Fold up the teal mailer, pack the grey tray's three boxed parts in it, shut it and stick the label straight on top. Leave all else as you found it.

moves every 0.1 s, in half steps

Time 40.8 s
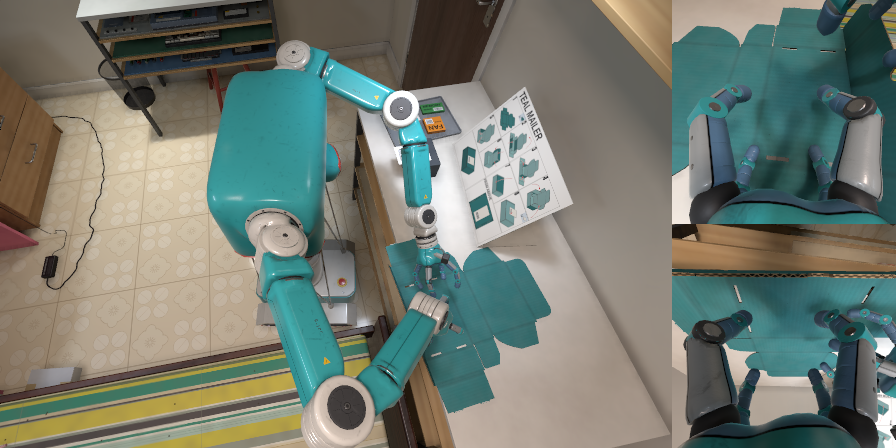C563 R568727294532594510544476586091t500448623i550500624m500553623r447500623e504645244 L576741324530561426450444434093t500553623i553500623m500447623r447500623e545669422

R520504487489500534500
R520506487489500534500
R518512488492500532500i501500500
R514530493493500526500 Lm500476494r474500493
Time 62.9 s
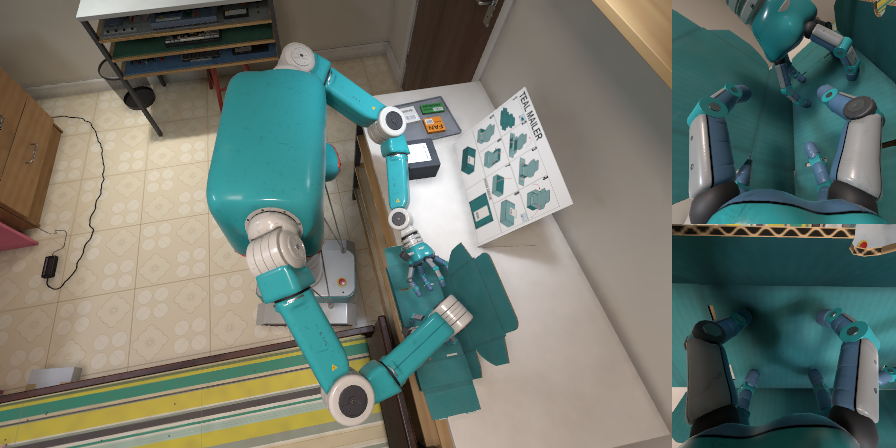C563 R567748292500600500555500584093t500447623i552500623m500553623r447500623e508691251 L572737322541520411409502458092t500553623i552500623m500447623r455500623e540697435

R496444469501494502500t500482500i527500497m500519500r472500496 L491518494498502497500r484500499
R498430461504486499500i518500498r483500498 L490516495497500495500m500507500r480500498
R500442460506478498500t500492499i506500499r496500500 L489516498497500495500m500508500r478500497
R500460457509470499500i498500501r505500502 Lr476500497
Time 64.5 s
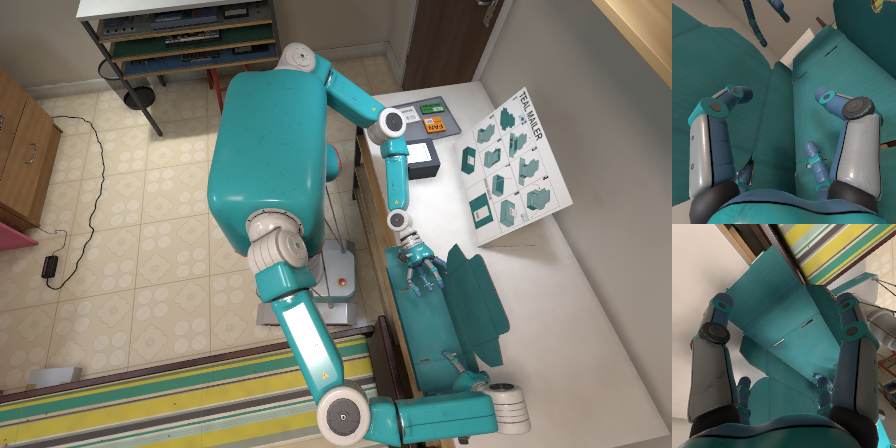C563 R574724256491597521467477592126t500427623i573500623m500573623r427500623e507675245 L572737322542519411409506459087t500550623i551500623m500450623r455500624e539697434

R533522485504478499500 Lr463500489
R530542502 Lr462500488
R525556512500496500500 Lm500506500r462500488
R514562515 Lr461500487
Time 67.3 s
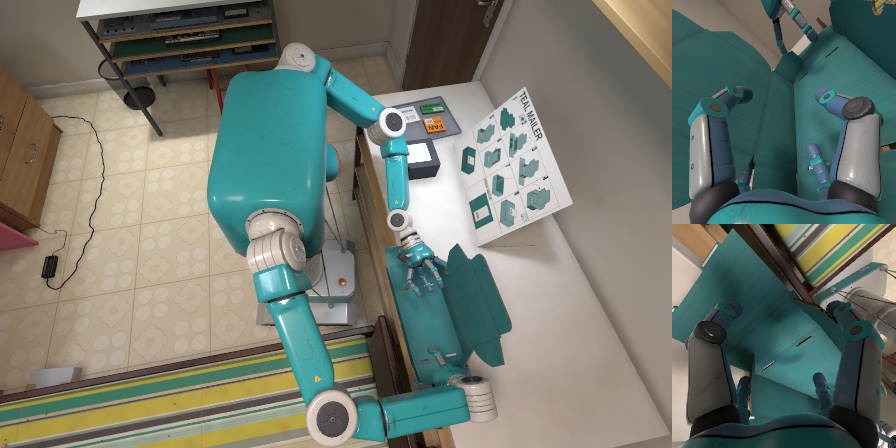C563 R568741262493597523476476594110t500439624i562500623m500562624r428500623e500682244 L572736321542518411409507459089t500550623i551500623m500448624r451500624e539697434

R509498503t500506499m500489499 Lm500504500
R508500505500502500500t500505499m500489499
R508500505t500504500m500489500 Lm500504499r463500487
R509500503t500505500m500494500 Lm500505499
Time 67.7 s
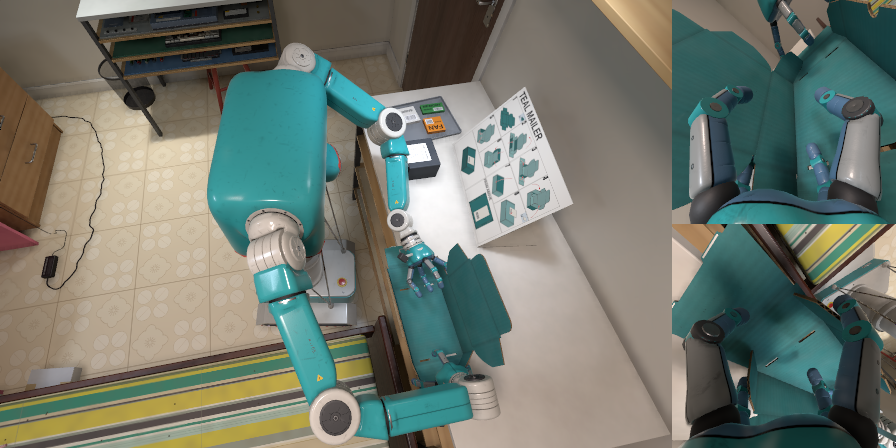C563 R569741263494597524477476594090t500446623i571500623m500549623r427500623e501683245 L572736321542518411409507459089t500550623i551500623m500448623r451500624e539697434

R509500503m500495500
R509500503502502499500t500504500m500495500
R509500503
R509500503500502500500t500503500 Lm500505500
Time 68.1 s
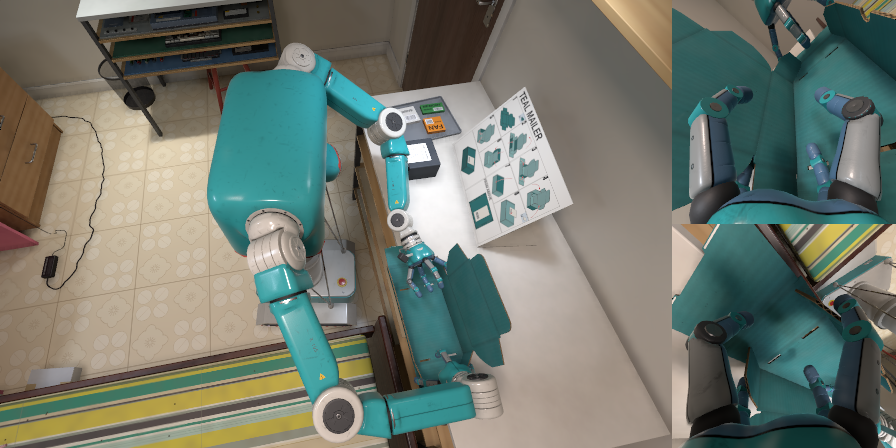C563 R571740264494597524478475594079t500451623i571500623m500543623r427500623e502684246 L572736321542518411409507459088t500550623i551500623m500449623r451500624e539697434

R508502505 Lr464500487
R508500505500502500500t500502500
R509500503t500502500
R509500503500502500500t500502500
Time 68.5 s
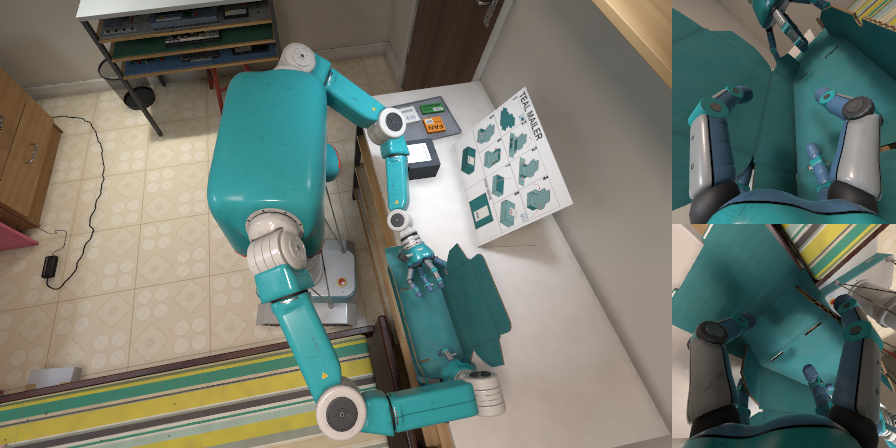C563 R573741265494597524479475595076t500453623i571500623m500542623r427500623e504684246 L572736321542518411409507459088t500550623i551500623m500449623r452500624e539697434

R509500503t500492500i497500501m500498500r502500501 Lm500506500
R509500506500502500500t500500501i482500505m500485498r517500505
R500500522t500515499i461500504m500468490r538500505
R492500539t500532493i442500495m500457478r558500497e493498497 Lm500506501r462500487
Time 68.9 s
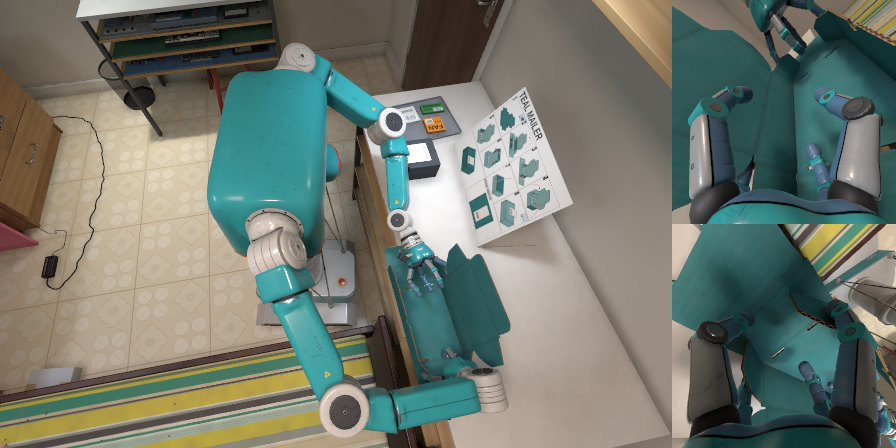C563 R574741267495597524480475595059t500455624i558500626m500528621r442500627e505685247 L572736321542518411409507459087t500550623i551500623m500449623r452500624e539697434

R486500552t500529491i446500489m500466479r554500491
R486498559t500526488i458500478m500484491r543500480
R487500561t500486505i516500500m500535517r486500497
R490496554t500473508i540500506m500544519r462500502
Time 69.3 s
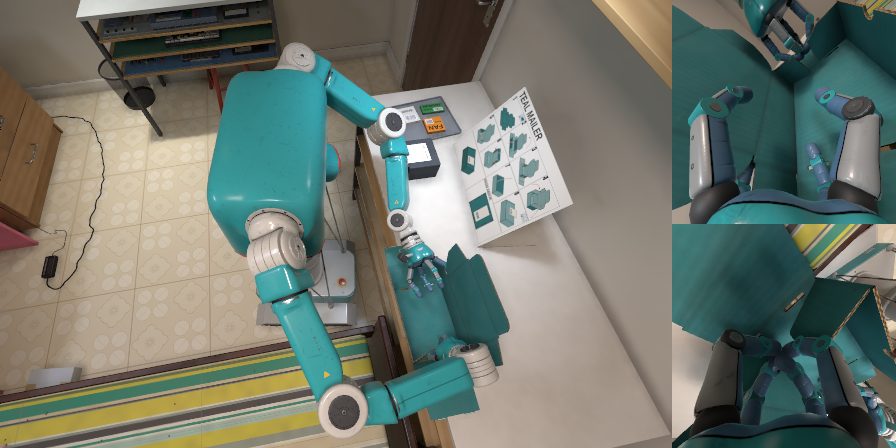C563 R571741278495597524480476595000t500487614i507500614m500497604r494500616e504685247 L572736321542518411409507459087t500550623i551500623m500450624r452500624e539697434

R493474526499500498500i545500505r455500503 Lm500505500
R497450495499498496500i534500499m500520503r466500498
R495442470498496487500i521500497r478500497
R490450456497492478500i511500498r488500498
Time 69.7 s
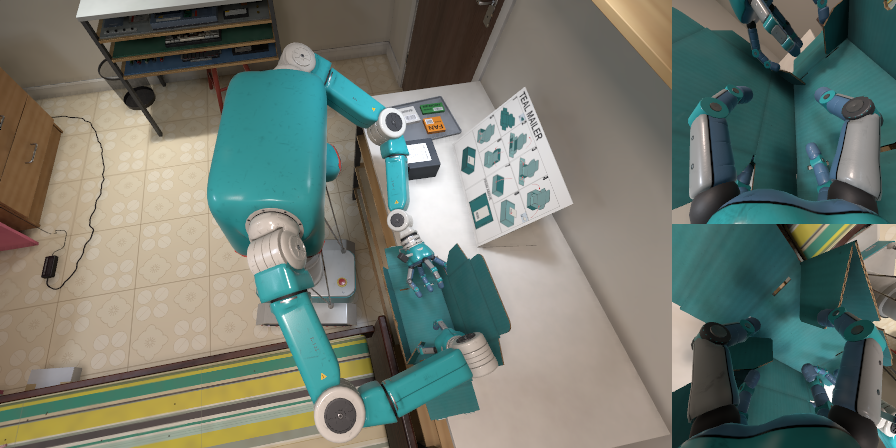C563 R570732281499597523478478595069t500458623i555500621m500541623r445500620e502681245 L572736321542518411409506459088t500550623i551500623m500449624r452500624e539697434

R488458448498490471500i503500500r505500502 Lr461500487
R488464448496488469500i493500502r514500503 Lm500505499
R493476467497492481500i485500503r515500503
Ri485500502r511500502
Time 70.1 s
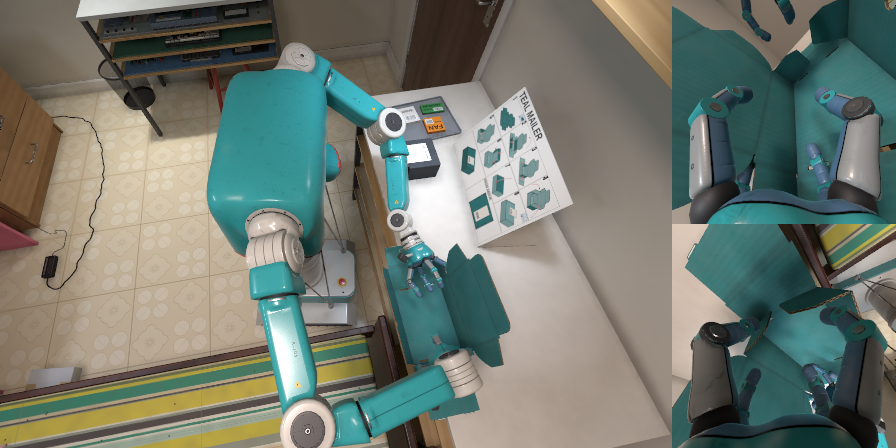C563 R567725272516596521467485593070t500458623i556500621m500541623r450500622e490673239 L572736321542518411409507459088t500550623i551500623m500449623r451500624e539697434

Ri489500501
hold
R499500491501500497500t500495500i503500500m500506500r495500500
R496500457497496485500t500494500i505500500m500507500r494500500 L492522503
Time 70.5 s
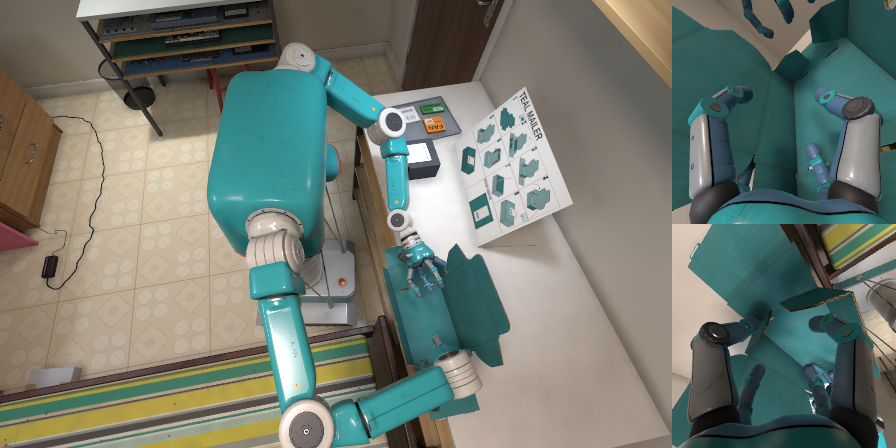C563 R568725271517596521467486593072t500457623i544500623m500543623r457500623e489672239 L572736321542518411409507459087t500550623i551500623m500449623r451500624e539697434

R491500420493494471500 L492520503m500505500
R487500403491492465500
R487502406490492463500 Lr463500487
R485510414492492462500r499500500
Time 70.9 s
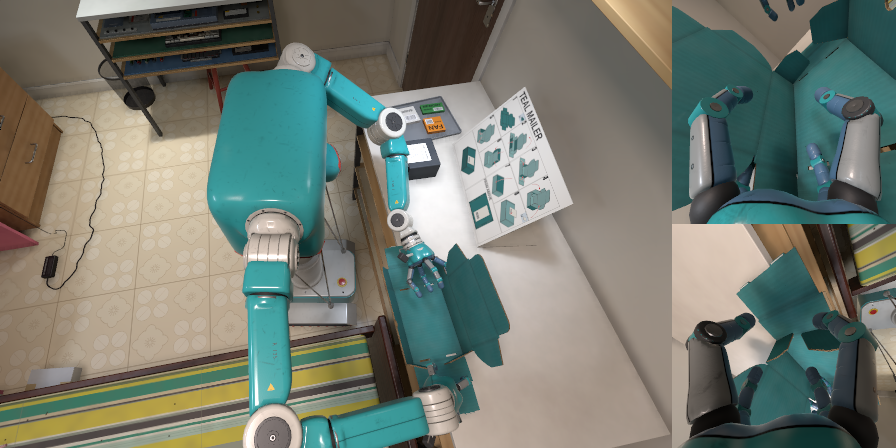C563 R566725253539591517460500591082t500452623i548500623m500548623r452500623e474665236 L572736321542518411409506459087t500550623i551500623m500450623r450500624e539697434

R480522422493494464500
R475534428493494464500 Lr464500487
R473542436493494464500
R472544439495496463500
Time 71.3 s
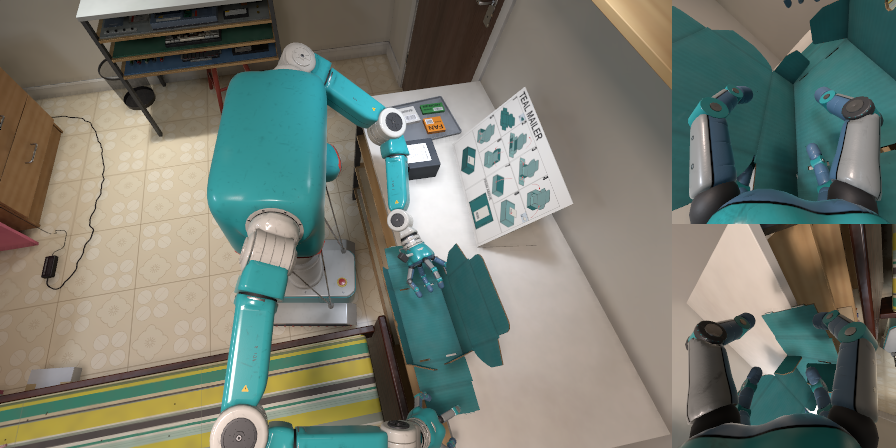C563 R562731237561578516457515589083t500452623i548500623m500548623r452500623e459673237 L572736321542518411409506459087t500550623i551500623m500450623r450500624e539697434

R474548443495496463500 Lm500505501
R482560457494498466500
R492570474496498469500e482602545 Lr465500487
R507572493499498477500
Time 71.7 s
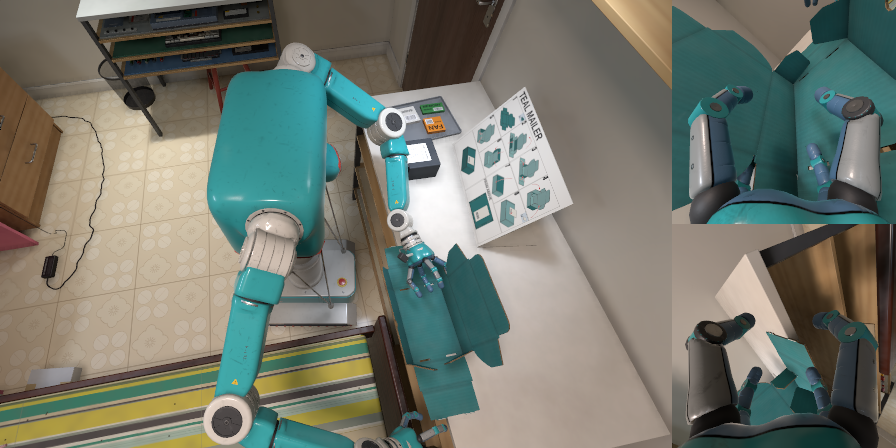C563 R558741228577562515460528588083t500452623i548500623m500548623r452500623e450695245 L572736321542518411409506459087t500550623i551500623m500450623r450500624e539697434

R523568506501500483500 Lm500504500
R542546513501500490500
R550516515
R535476510501498502500
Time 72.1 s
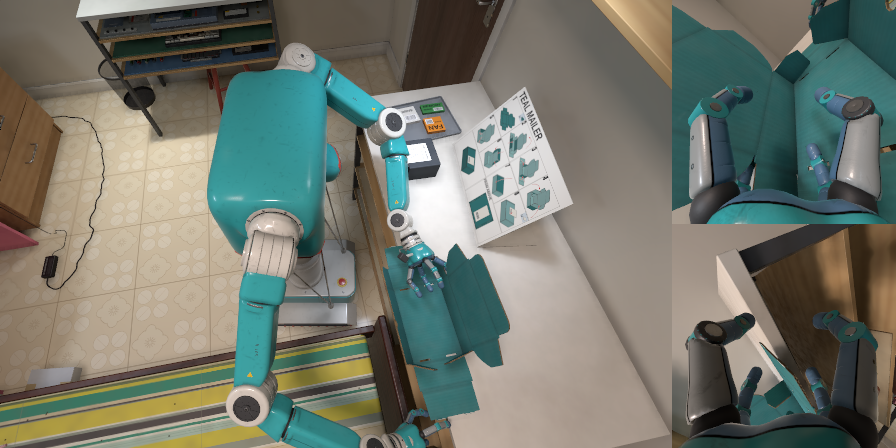C563 R565752230583553516463531587083t500452623i548500623m500548623r452500623e457707251 L572736321542518411409506459087t500550623i551500623m500450624r450500624e539697434

R515446509504498507500
R503434512507496510500
R503434519509494511500
R504442528510492512500 Lm500504499
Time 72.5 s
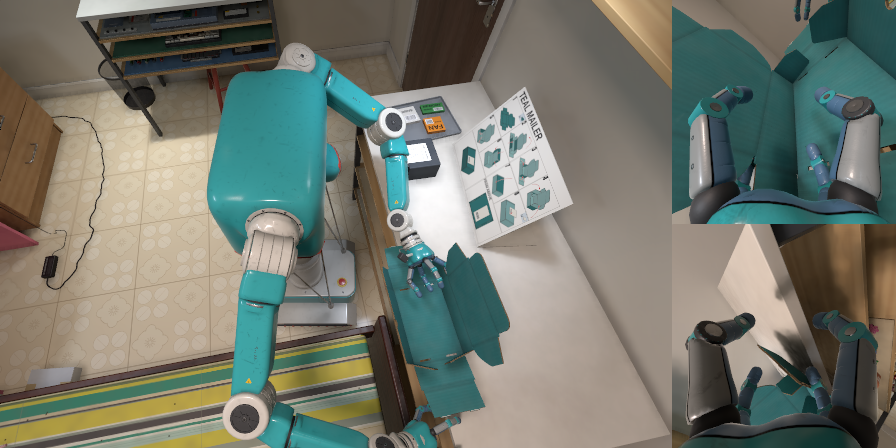C563 R567740233579557521459525587082t500452623i548500623m500548623r452500623e458698245 L572736321542518411409506459088t500550623i551500623m500449623r450500623e539697434

R502450537510488515500 Lr464500487
R495470547506484517500e507456481
R485492553504482517500e503466486 Lm500505500
R477508556501480516500m500502500 Lr463500488
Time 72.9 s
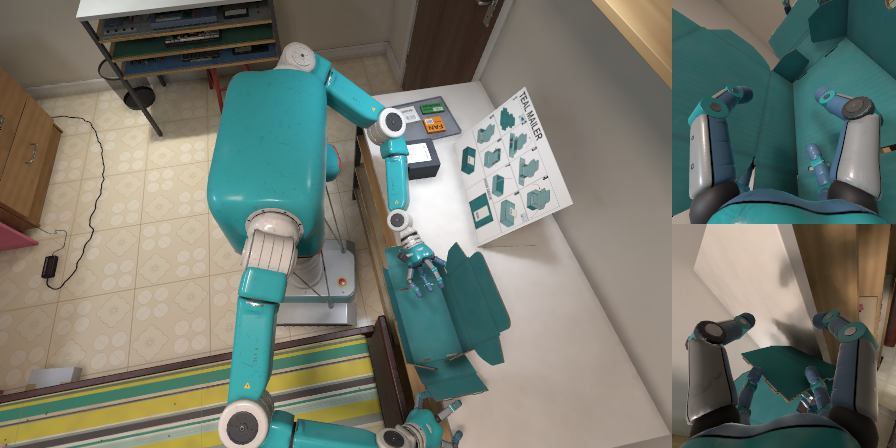C563 R566734243569565532447516583081t500452623i548500623m500547623r452500623e459689241 L572736321542518411409506459088t500550623i551500623m500449623r450500623e539697434

R474516555499478517500
R468518547497482521500
R464518536495490525500
R456520528495498529500
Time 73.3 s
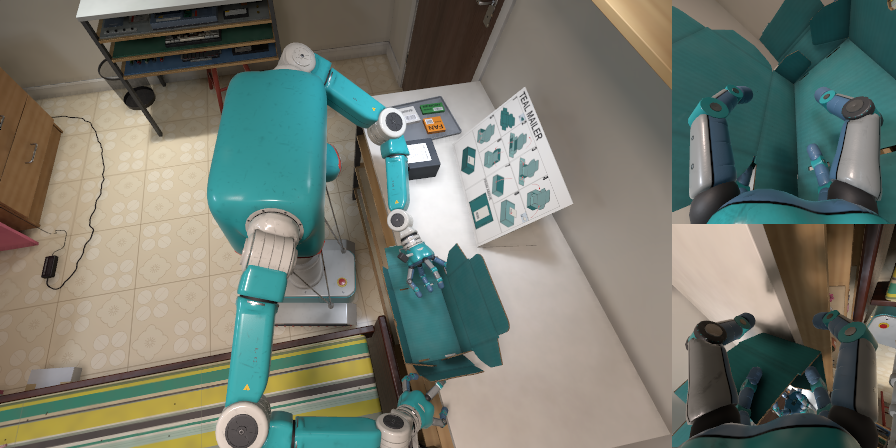C563 R558738253554575538436508576082t500452623i548500623m500548623r452500623e459684239 L572736321541518411409506459088t500550623i551500623m500449623r449500624e539697434

R461514521493504529500m500501500
R473508525495506522500 Lm500505501
R490500528497508514500 Lr465500488
R506494524498508501500e509484496
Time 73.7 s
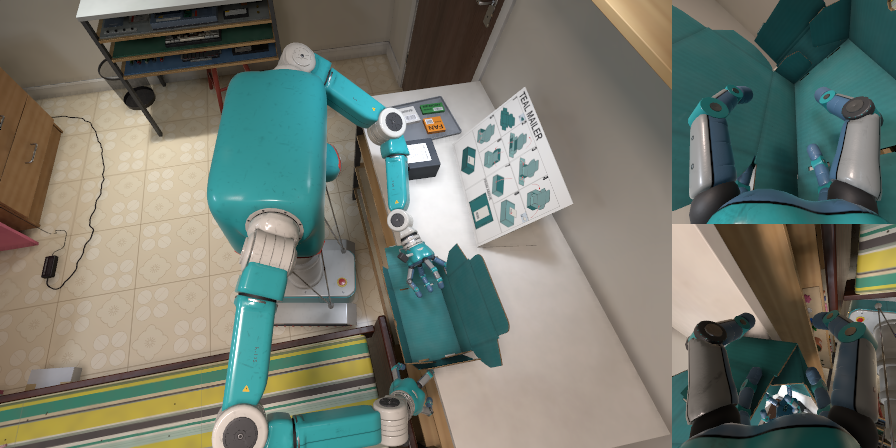C563 R552740259543584533438500579083t500452623i548500623m500549623r452500623e459676237 L572736321542518411409506459088t500550623i551500623m500449623r449500624e539697434

R521488517499506491500e506494498
R529488512501506483500e501508502
R532486508500506481500e499514503
R520490506500504488500
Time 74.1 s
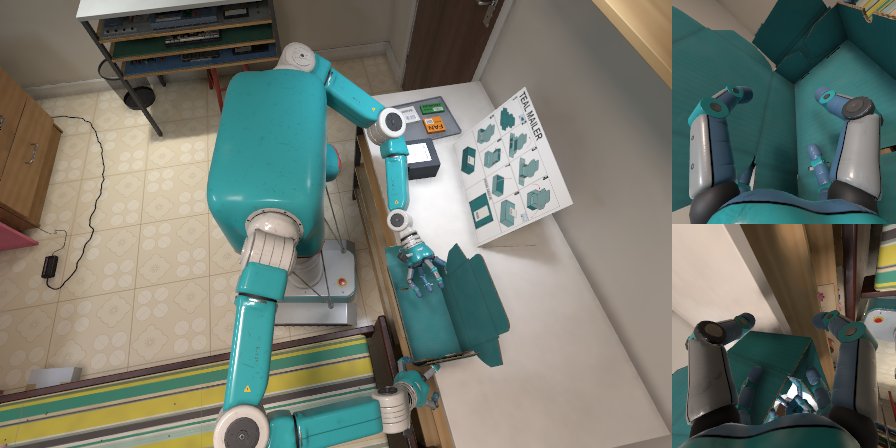C563 R557738262552580531442506582083t500452623i548500623m500549623r453500623e460676238 L572736321542518411409506459088t500550623i551500623m500449623r449500624e539697434

Rm500499500 Lm500505500
R504498499m500499500r498500500
Lr466500489
hold
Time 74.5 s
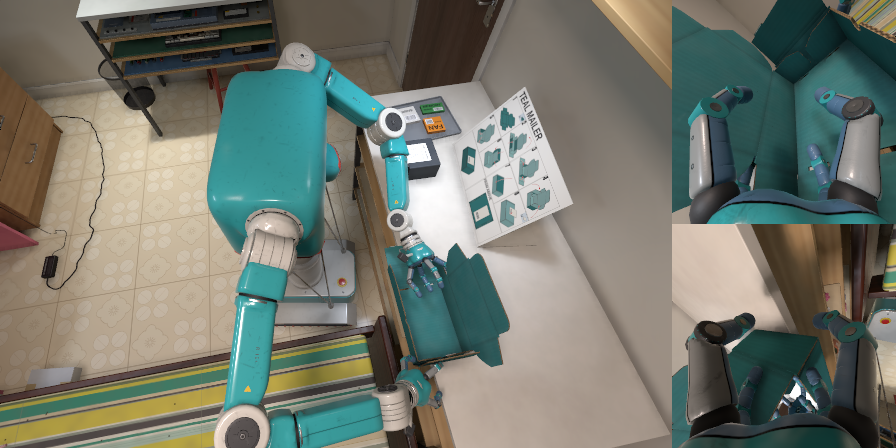C563 R558737262554579530443508582084t500452623i548500623m500549623r452500623e460677238 L572736321542518411409506459087t500550623i551500623m500449623r449500624e539697434

R503498501501498497500
R501498509501492487500
R502496518501484480500
R501496528501480483500m500499500
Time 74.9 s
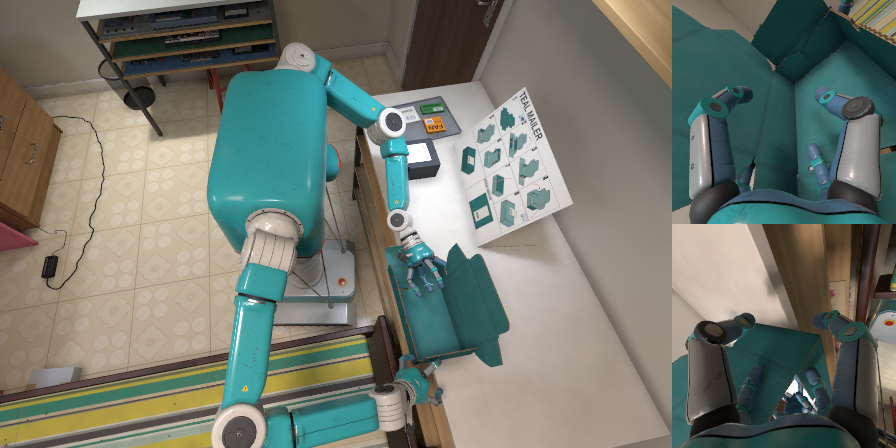C563 R558737264558574534439512578083t500452623i548500623m500549623r452500623e458680239 L571736321542518411409506459087t500550623i551500623m500449623r449500624e539697434

R504496531500478493500 Lm500505499
R503500534498480508500r497500499
R506506534497482521500m500498501r496500500
R508508526494484530500r495500500 Lm500505500r467500489
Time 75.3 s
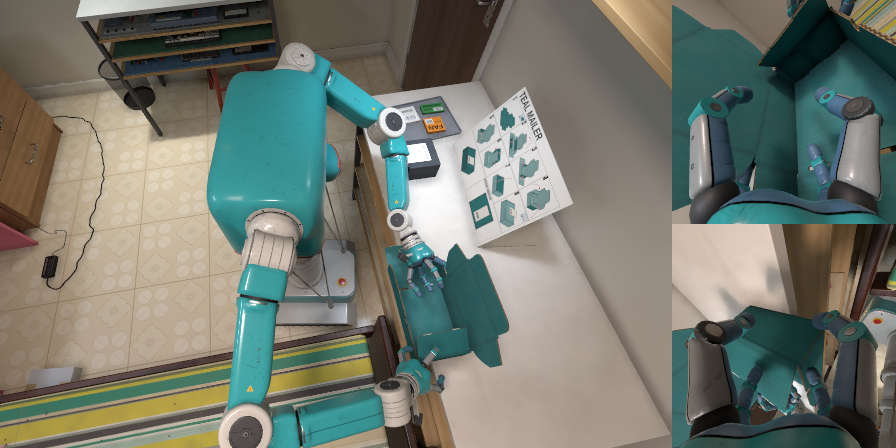C563 R559736271550576541428510569083t500452623i548500623m500549623r452500622e462681238 L571736321542518411409506459087t500550623i551500623m500450623r449500624e539697434

R506508517493484533500
R508508512491486534500
R507510510492486536500r501500501
R506510506492486536500m500499500
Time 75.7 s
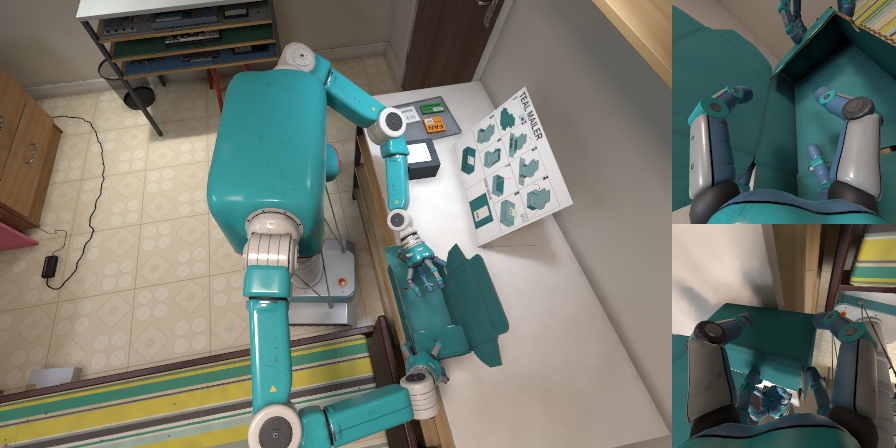C563 R560738274526587542420495560082t500452623i548500623m500548624r448500622e476679238 L571736321542518411409506459087t500550623i551500623m500450623r449500624e539697434

R506512506492486536500r503500501
R506512506492486536500r504500501
R506510506492486536500r505500501
R506508501492486536500r506500501 Lr468500489
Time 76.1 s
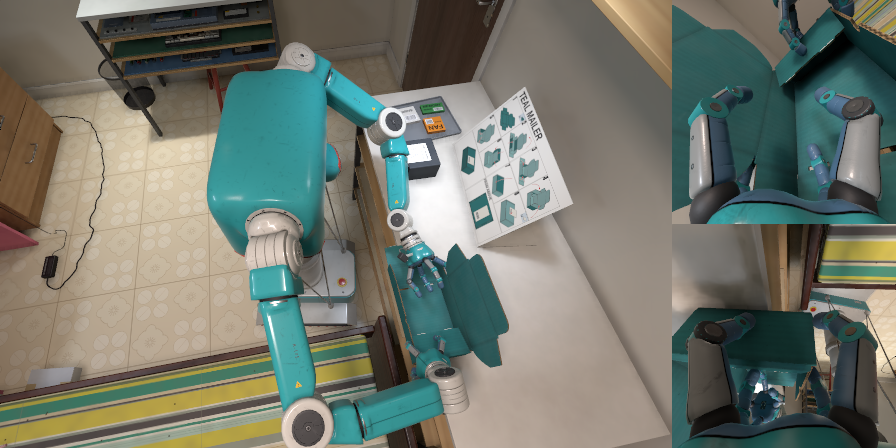C563 R560740275503592540418479553082t500452623i548500623m500548624r448500623e490682241 L571736321542518411409506459087t500550623i551500623m500450623r449500624e539697434

R504504499491486534500m500500499r506500500
R505498497490486535500r506500500
R504494495491486537500r506500500
R504492495492486536500m500499500r506500500 Lm500504501
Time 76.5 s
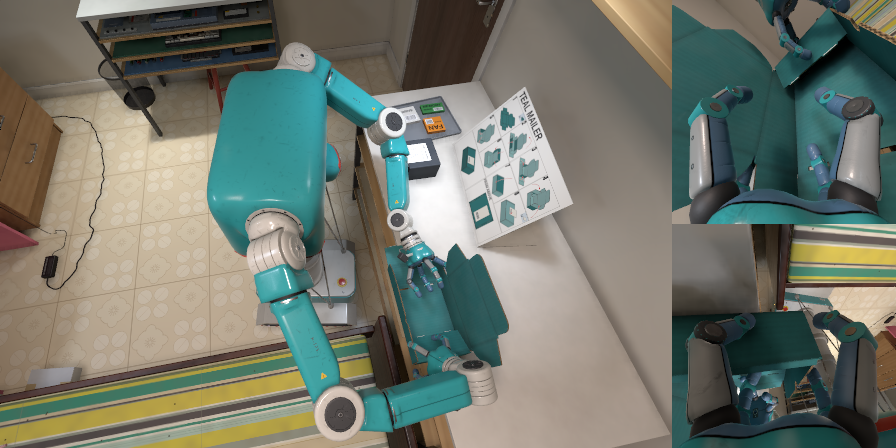C563 R560740275472590532421459545083t500452623i548500623m500549623r450500623e504684247 L571736321541518411409506459087t500550623i551500623m500450623r450500624e539697434

R507492496494488530500r506500500e559490528
R522496500r506500500e549486523
R537500505496500498500e533490517
R535506506493504486500e512500507
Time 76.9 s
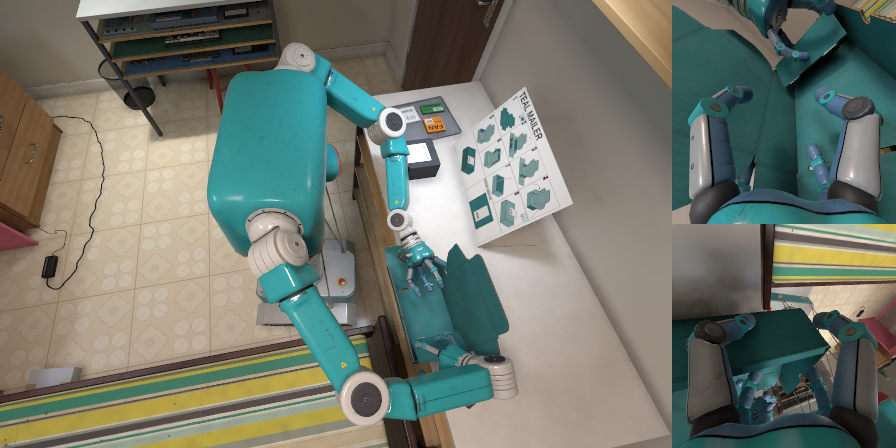C563 R564739275460587528424451543082t500452623i548500623m500548623r455500623e515683252 L571736321542518411409506459087t500550623i551500623m500449624r450500623e539697434

R525508505490506478500m500501500e487498492 Lr467500490
R515510505487508473500r500500501 Lm500504500
R509510503486510471500
R505510504486510468500r499500500e459502477
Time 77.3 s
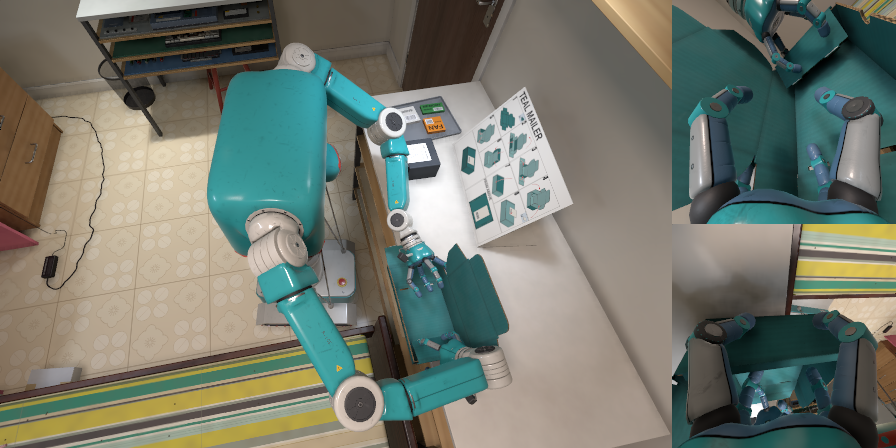C563 R568740276476594523419467549083t500452623i548500623m500548623r454500623e510682249 L571736321542518411409506459087t500550623i551500623m500449624r450500624e539697434

R505510504486508468500e458504480 Lm500504499
R505510504485506469500r499500500
R505510504486506471500
R502506503491504482500
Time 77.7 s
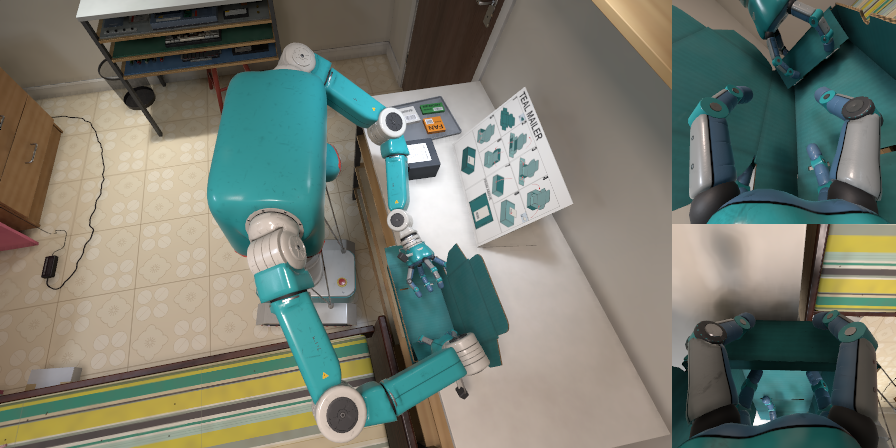C563 R570743277502599512417495556084t500452623i548500623m500550623r453500623e502682245 L571736321542518411409506459087t500550623i551500623m500449623r450500624e539697434

hold
R502502499499500498500m500498500r499500499
hold
Rm500497501r499500500
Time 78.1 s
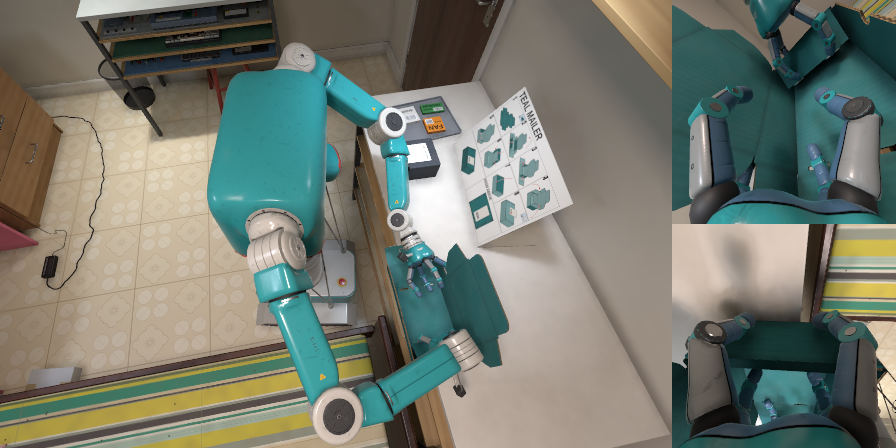C563 R570743277505599510418499557085t500452623i548500623m500550623r452500623e501682244 L571736321541518411409506459087t500550623i551500623m500449623r450500624e539697434

Rt500505500i496500500m500494500r504500500
Ri495500500r505500500 Lm500504500
Rt500505500i495500500r505500500
Rt500505500i495500500r505500500
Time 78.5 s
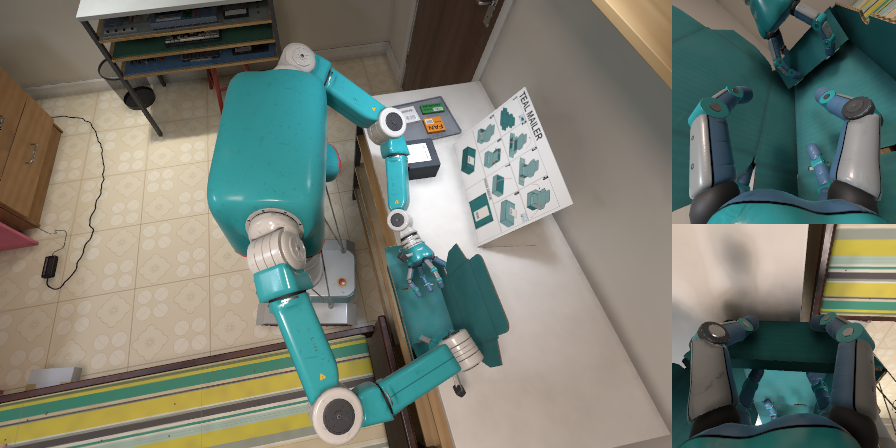C563 R570743277505599510418499557080t500456623i545500623m500549623r455500623e501682244 L571736321541518411409506459087t500550623i551500623m500449623r450500624e539697434

Rt500505500i495500500m500494500r505500500
Rt500504500i495500500r501500500
Rt500504500i495500500m500499500r499500500
Rt500504500i495500500r499500500
Rt500499500i495500500 Lm500504501
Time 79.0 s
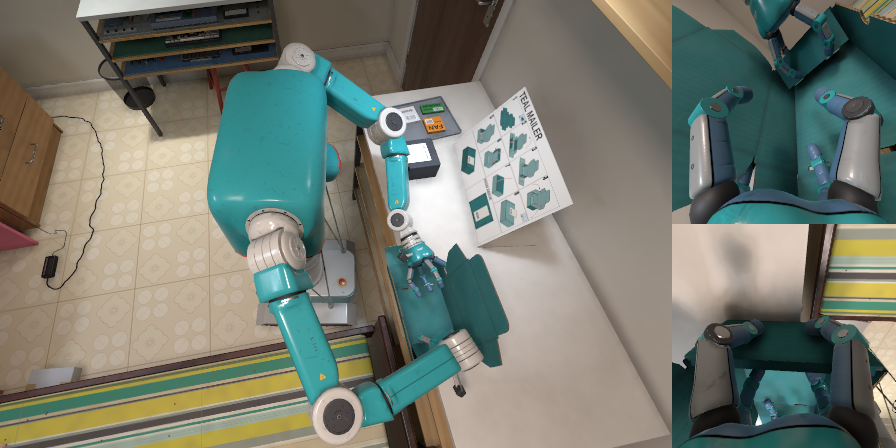C563 R570743277505599510418499557072t500462623i538500623m500548623r458500623e501682244 L571736321541518411409506459087t500550623i551500623m500449623r450500624e539697434

Rt500505499i492500498m500490500r509500499
Rt500519495i473500491m500469494r529500492
Rt500531487i458500478m500454482r544500480
Rt500531484i457500473m500459480r540500478
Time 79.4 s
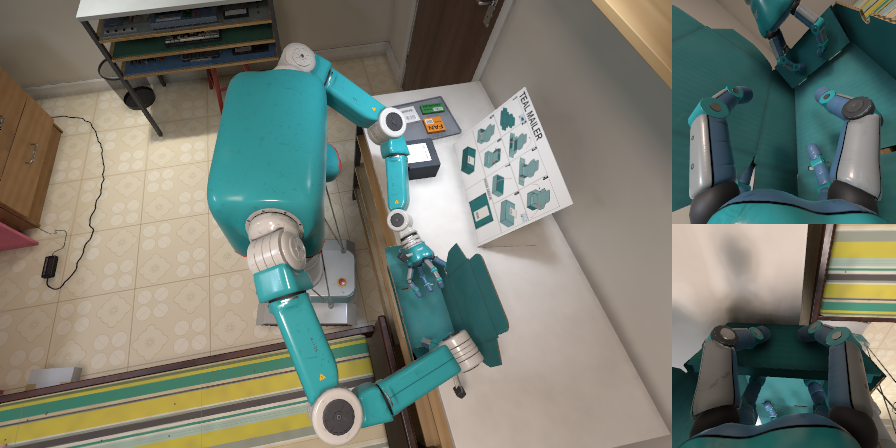C563 R570743276505599509418499557033t500475620i525500620m500522618r480500618e501681244 L571736321542518411409506459087t500550623i551500623m500449624r450500624e540697434

R500500507t500526485i461499473m501475487r527499485 Lm500504500
Rt500522489i467500478m500484493r519500490
R503500512
R503500512i468500476m500484491r519500488
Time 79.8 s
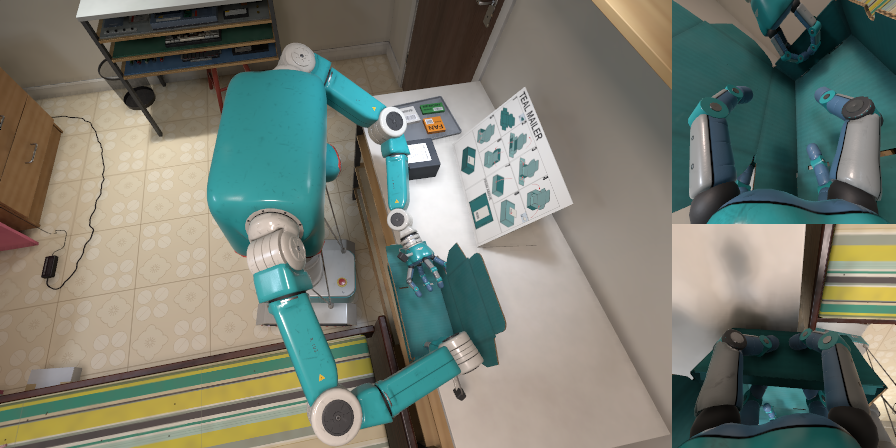C563 R570743275505600508418500557013t500483618i517500619m500510614r491500614e501681244 L571736322542519411409506459087t500550623i551500623m500450624r450500624e540696435

R502502511t500521487i468500475m500484489r519500486
R502502511500498500500 Lm500504499
R503502508497498499500
R503502508
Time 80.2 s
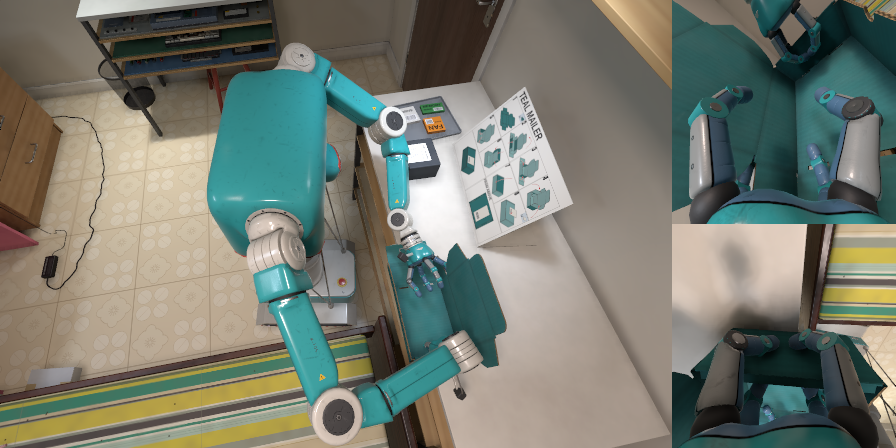C563 R570744275506600507417501557013t500484619i516500620m500510614r491500615e501681244 L571736322541519411409506459087t500550623i551500623m500450623r450500624e540696434

R502504506499500498500
R502504503497500499500
R503504501497498499500
R503506501497498499500
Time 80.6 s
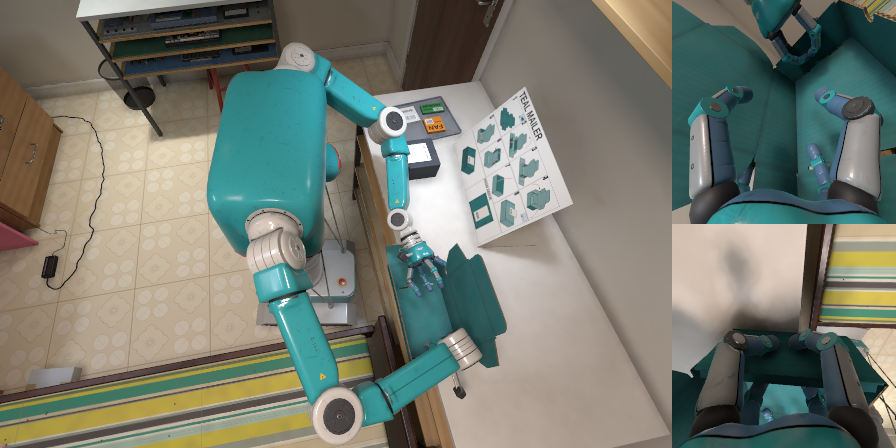C563 R570744275506600504418503556013t500484619i516500620m500510614r491500615e501681244 L571736322541519411409506459087t500550623i551500623m500450623r450500624e540696434

R503506498496500501500 Lm500503500
R502506496496500501500
R504504495
R503504493
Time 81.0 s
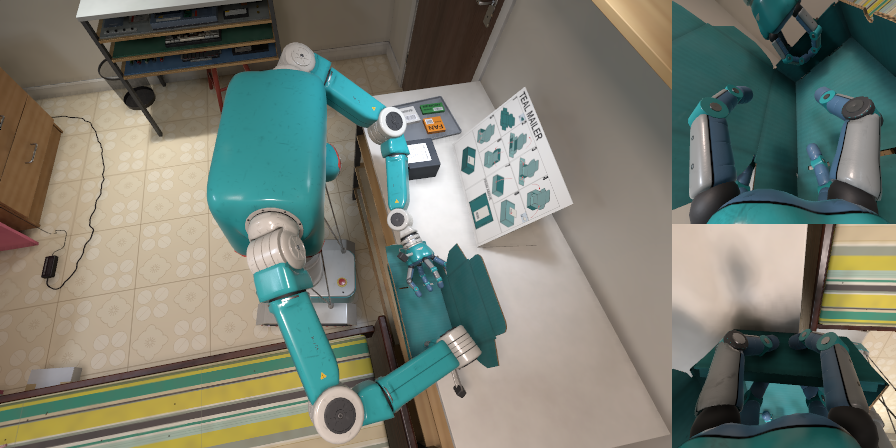C563 R570744275507600502418504556013t500483619i516500620m500510614r491500615e502681245 L571736322541519411409506459087t500550623i551500623m500450623r450500624e540697434

R503502491
hold
R504500488
hold
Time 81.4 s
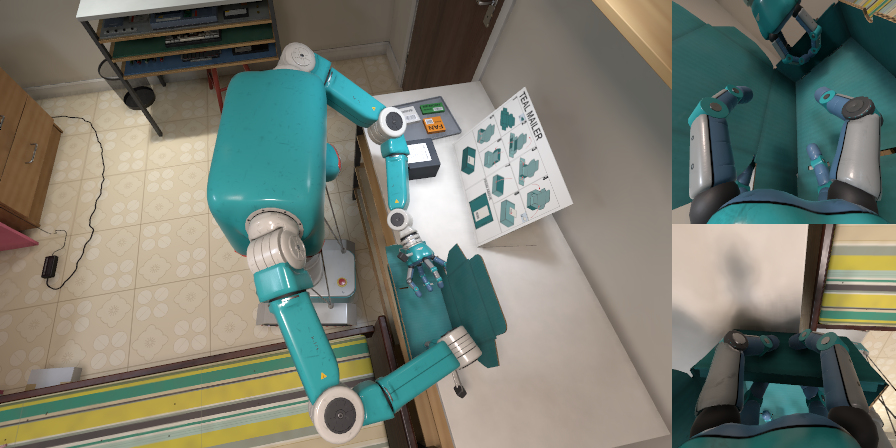C563 R570744275507600502417504556013t500484619i516500620m500510614r491500615e502681245 L571736322541519411409506459087t500550623i551500623m500450623r450500624e540697434

hold
R502500489
hold
R502502489 Lm500503501
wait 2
Rt500518488i471500477m500486491r516500488 Lm500503500
R502504489t500506496i486500491m500499500r503500499
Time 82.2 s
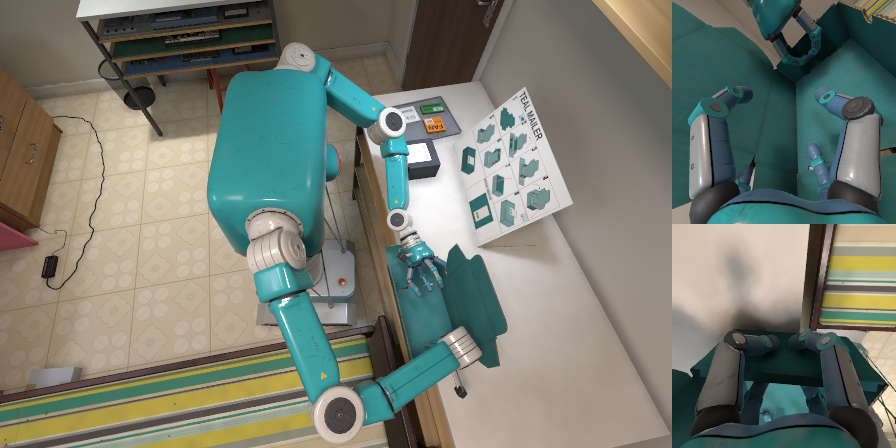C563 R571744275507600502417504556013t500483619i517500620m500510614r491500615e502681245 L571736322541518411409506459087t500550623i551500623m500449624r450500624e539697434

Rt500491503i507500502m500516508r484500507
R502506489t500485504i515500503m500522509r477500508
Rt500484504i519500504m500523507r476500507
R501498497t500491501i512500502m500517503r481500503
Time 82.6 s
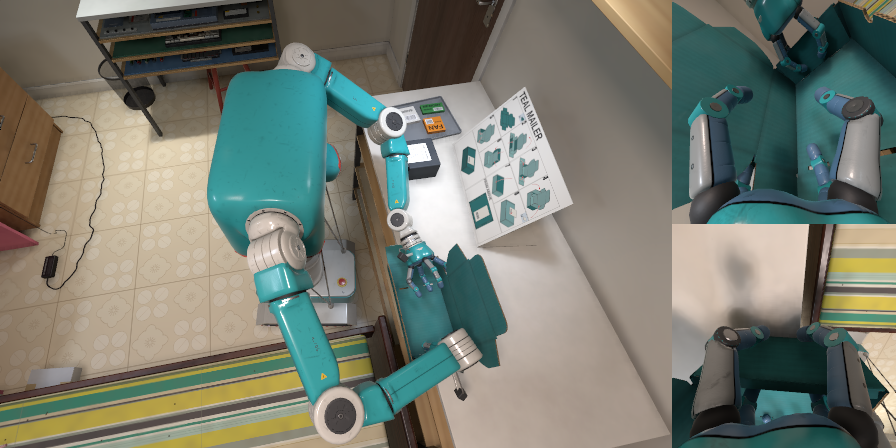C563 R571745274507600502417504556049t500469623i530500623m500532623r469500623e502682245 L571736322542518411409506459087t500550623i551500623m500449624r450500624e540697434

R501480497498500501500t500498500i505500501m500511501r494500501 Lm500503499
R501460497499500503500i501500500r501500500
R504444495500500507500m500502500r504500500
R503440491498500511500m500498500
